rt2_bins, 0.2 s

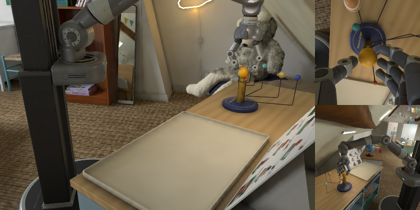R 760 -88 910, 0 0 -100, 83 -56 0, 41, tips 0 -33 176, 30 31 178, 0 31 178, -30 31 178. Base. Camera 238 -1188 1207, 12 92 -38, 99 -13 0

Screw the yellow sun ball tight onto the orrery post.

0 128 128 128 128 128 207 186 128 128 128 128 128 128 128 128 128 128 128 128 128 128 128
